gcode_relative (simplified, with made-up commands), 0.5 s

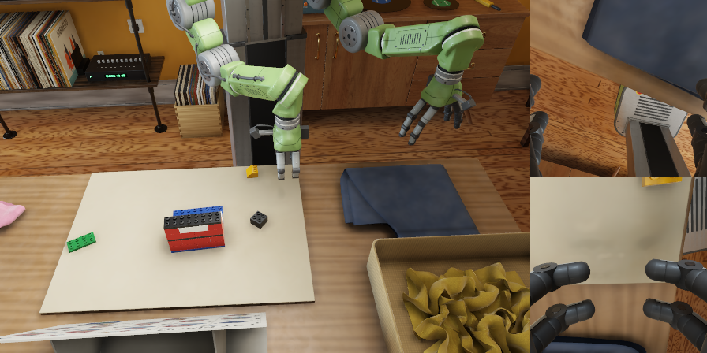R 397 -55 69, 0 0 -100, -98 20 0, 41, tips 18 -29 130, 18 28 130, -18 28 130, -18 -28 130. L 425 326 144, 0 0 -100, 20 -98 0, 126, tips 18 74 147, 18 -74 147, -18 -74 147, -18 74 147. Base. Camera 1157 -275 824, -69 15 -71, 23 97 -2

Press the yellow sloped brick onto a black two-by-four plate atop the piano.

T1 G91 G1 X-0.8 Y-1.3 Z0.2
T2 G91 G1 X-0.9 Y-1.4 Z0.8
M100 (base) -61.9 -61.6 0.0
